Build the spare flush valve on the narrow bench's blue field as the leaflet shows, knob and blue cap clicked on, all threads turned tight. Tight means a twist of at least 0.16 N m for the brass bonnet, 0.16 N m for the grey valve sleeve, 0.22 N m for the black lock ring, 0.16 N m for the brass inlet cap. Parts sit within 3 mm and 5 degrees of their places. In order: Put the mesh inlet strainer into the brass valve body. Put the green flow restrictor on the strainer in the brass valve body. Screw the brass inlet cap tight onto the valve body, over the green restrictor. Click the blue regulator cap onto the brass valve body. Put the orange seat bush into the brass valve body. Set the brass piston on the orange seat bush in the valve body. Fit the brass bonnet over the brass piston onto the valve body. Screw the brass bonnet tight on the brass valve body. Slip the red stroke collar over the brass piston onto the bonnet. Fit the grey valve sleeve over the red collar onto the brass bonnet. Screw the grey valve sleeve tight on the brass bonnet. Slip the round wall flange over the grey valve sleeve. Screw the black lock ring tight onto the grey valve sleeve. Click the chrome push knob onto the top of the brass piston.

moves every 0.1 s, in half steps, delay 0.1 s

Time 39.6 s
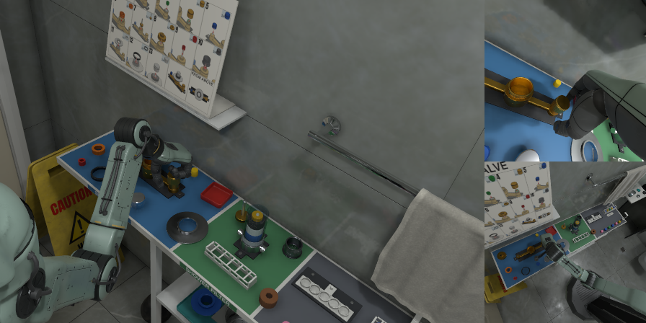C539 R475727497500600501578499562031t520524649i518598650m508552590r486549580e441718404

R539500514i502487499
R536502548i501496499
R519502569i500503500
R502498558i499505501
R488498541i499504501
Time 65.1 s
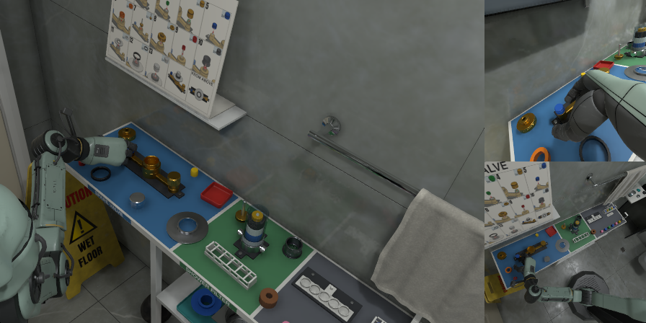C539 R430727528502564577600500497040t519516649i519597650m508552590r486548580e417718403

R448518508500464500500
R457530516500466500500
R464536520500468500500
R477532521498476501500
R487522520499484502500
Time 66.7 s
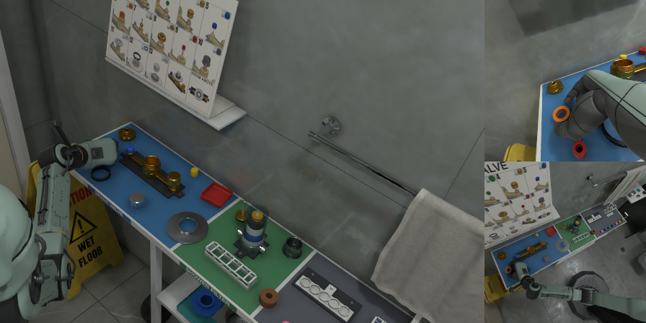C539 R413739540475564572594500533029t519523649i519590650m508552590r486548580e418719402

Rt500504500i501493500
Rt500504500i501493500
Rt500500499i500497500
Rt501506499i501493498m500500499r500500499
Rt501512498i502488497m500500496r500500497
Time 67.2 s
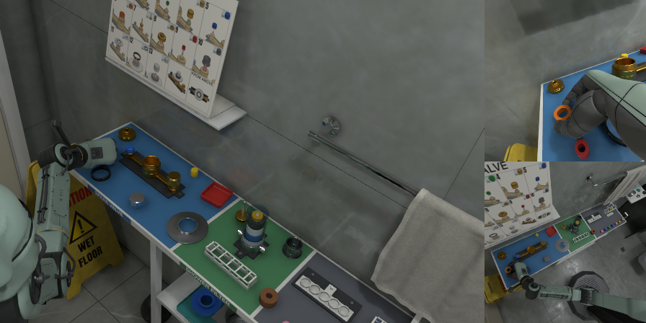C539 R413740540475564572594500533022t519526649i520582651m508552590r486548580e418719403

Rt501517497i502485496r500500496
Rm500500496r500500496
Rt502517496i502484496m500500496r500500497
R502496499m500500496r500500497
R503482497m500500496r500501497
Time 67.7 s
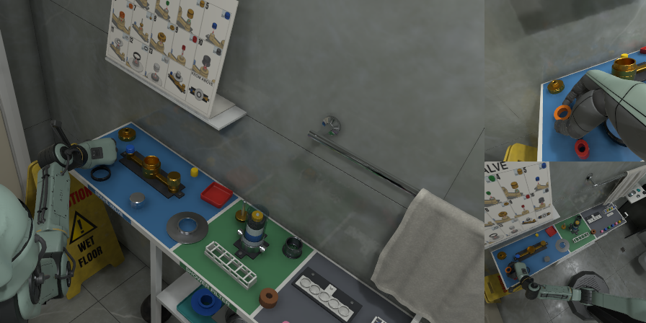C539 R413740540475564572594500533020t519528649i520581650m508552583r486548574e418719403

R511468495500504500500
R531456485500508500500t501516497m500500496r500501497
R551448473498510499500
R566450463498512499500m500501497r500501497
R573456457500512500500
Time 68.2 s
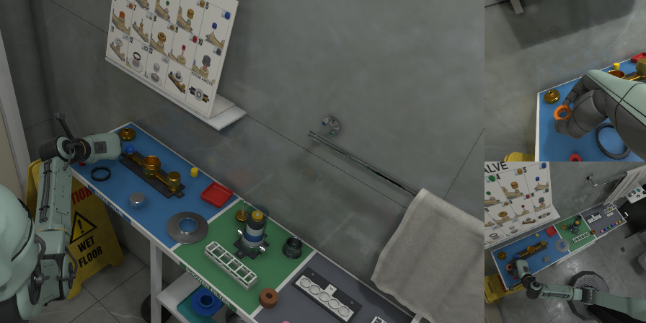C539 R422729536479565573596500528020t519528649i520581650m508552578r486550570e420720401

R576464454500512500500
R579470455500514500500t502516497m500501499r500502499
R583482456500514500500
R584492458500512500500
R583502464500512500500
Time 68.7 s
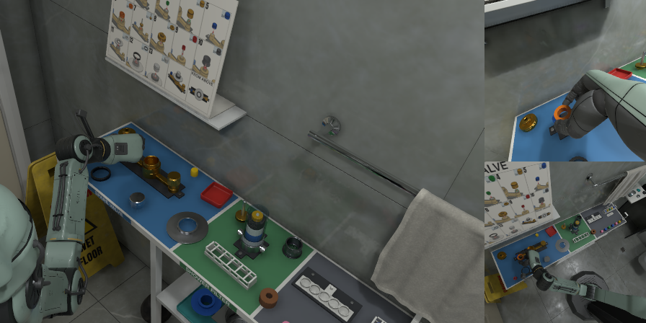C539 R444721523488565575599500516021t519528649i520581650m508554576r486552568e427725395

R574508473502512499500
R550516484
R527518492500506500500
R512512497
hold
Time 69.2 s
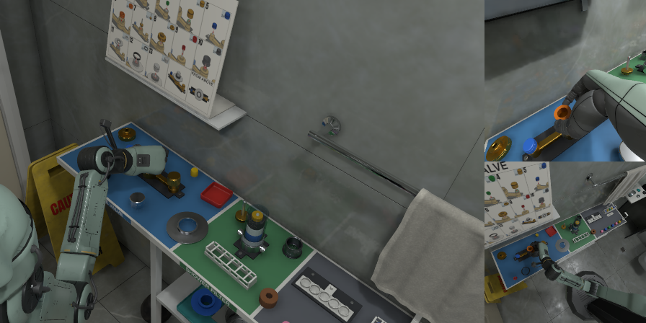C539 R459724518494564576600500508021t519528649i520581650m508554576r486552568e431727391

hold
R498504501498500499500
R498508501497500497500
R498512501
R498514501
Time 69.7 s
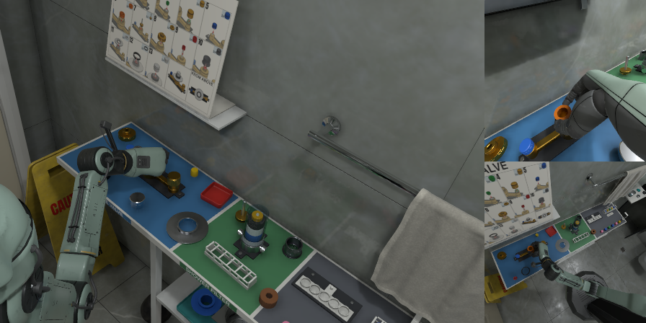C539 R459725518495566575600499508021t519528649i520581650m508554576r486552568e431727391

R500508500
hold
hold
hold
R500502500t501508498i501492498
R500504500t499500500i500499500
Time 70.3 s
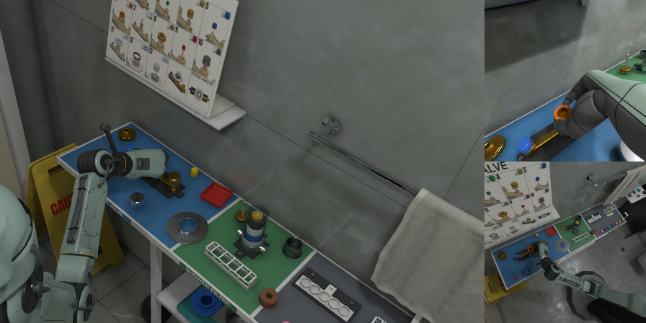C539 R459727518495566575600499508021t520527649i520581650m508554576r486552568e431727391

R500502500t500499500i500501500
R500500500
R500500500t500499500i500501500
Ri500501500
Rt499496500i499505500m500500501r500500501
Rt499492500i499510500m500499506r500498505
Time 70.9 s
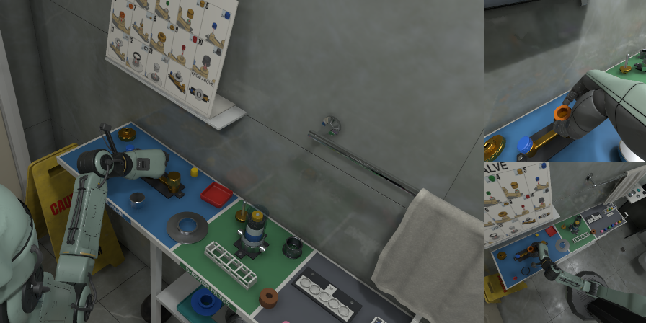C539 R459727518495566575600499508026t520524649i520585650m508554576r486552568e431727391

Rt499494500m500498509r500499506
R500498500t500498500i500504500m500498509r500499506
R501496498498500501500t500505500i500495500m500500508r500498508
R509484481494494500500t500508500i500493500
R523472464489490499500i501493500
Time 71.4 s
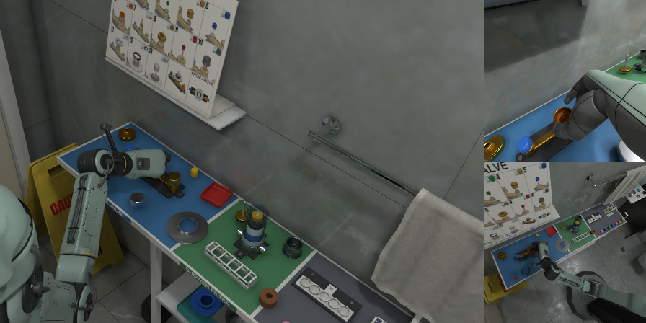C539 R459725516494567574600499510028t519523649i519588650m508552589r486549579e431727390

R546466450483484499500t500505500i501493500
R567466444476480496500t500504500
R580472444474476495500t500504500
R585476449474476495500t500504499i500495499m500500499r500500499
R589478454475476492500t500502500i500500499m499500500r500499500
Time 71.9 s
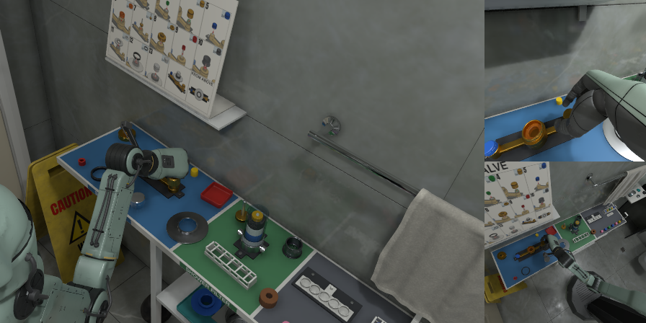C539 R477718501484581556596499529018t520530649i520581650m508553589r486549580e442726391

R590482456475476492500i500501500r500499500
R592486458476478490500m500500501r500500501
R593490460478478489500
R591494462478478489500
R594496464480478489500
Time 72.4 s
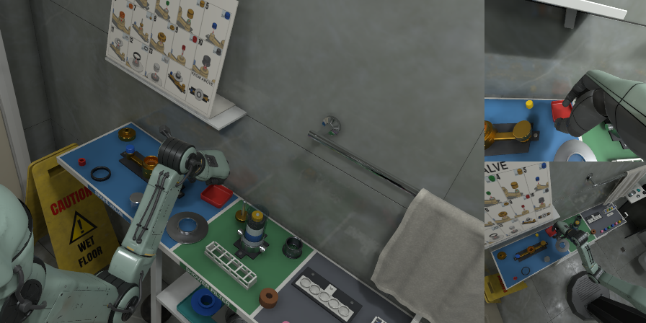C539 R500715490481592535588499548017t520531649i520582650m508553590r486548580e455722394

R594498465482480488500
R592502466485482490500
R587504470487484489500
R578506474489484491500
R551512484492488492500
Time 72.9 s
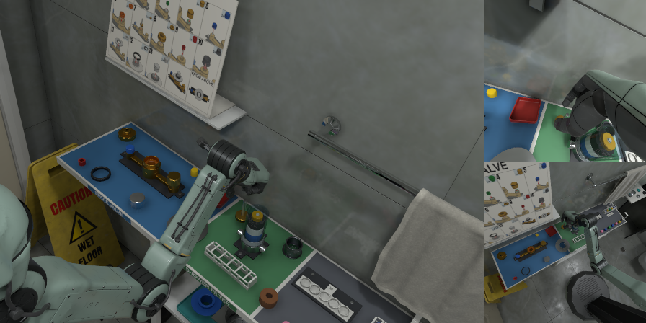C539 R527716479486598516576500565017t520531649i520582650m508553590r486548580e473714395

R525514493494494493500
R506508498497496497500
R500502500
hold
hold
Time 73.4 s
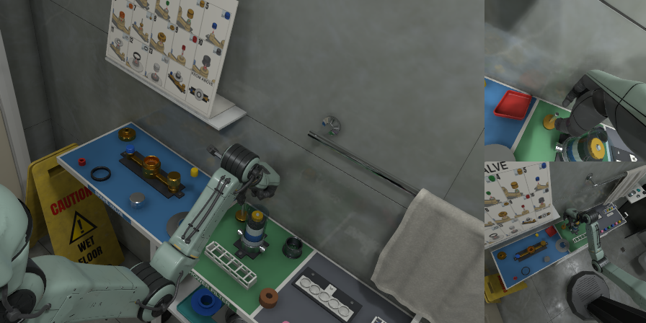C539 R531718478488599513574500568017t520531649i520582650m508553590r486548580e474714394

R497516505t500503500i500498500
R494530508t500506500i500494500
R493536506t500506500
R495530505t500505500i501494500
R497518503t500505500i501494500
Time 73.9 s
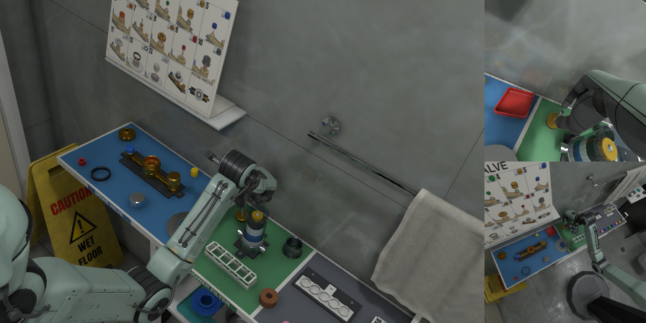C539 R530724479488599513574500568009t520536649i521576650m508553590r486548580e472715393

Rt500505500i501494500
Rt499505500i500494500
Rt499505500i500494500
Rt500505500i501494500
Rt501503499i501496499r500500499
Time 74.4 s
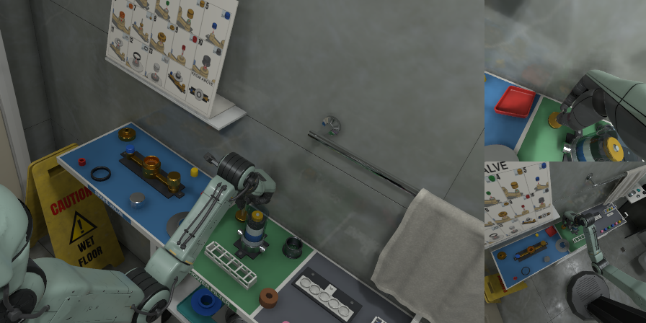C539 R530725479488598513574500568000t519542650i522568651m508553590r486548580e471716392

Rt501509497i501492497m500500497r500500497
Rt501515494i502487494m500499496r500500496
Rt501517494i502485494r500500496
Rt502516495i503484494m500500496r500500496
R498496501m500500496r500500497
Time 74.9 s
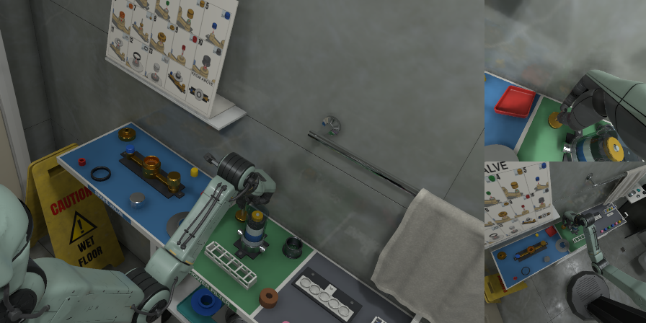C539 R530725479488598513574500568000t519544648i522567650m508552586r486548576e471716392

R492486502m500500496r500500497
R479472506m500500496r500501497
R450464516
R424460525500498500500m500500496r500501497
R409458532
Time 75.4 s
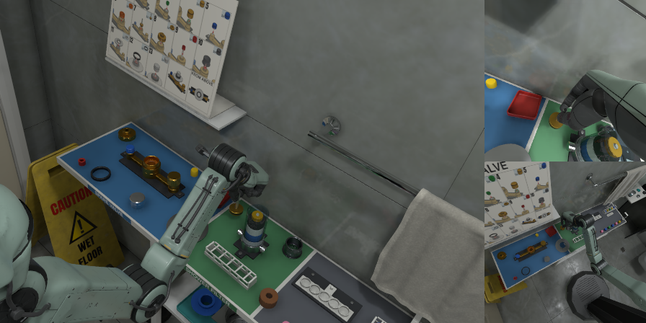C539 R519718483488598513573500568000t519544649i522567650m508552579r486549571e468716396

R404460535500498500500m500501497r500501497
R403464538
R402468542
R403472546499498502500m500501499r500501499
R404476550
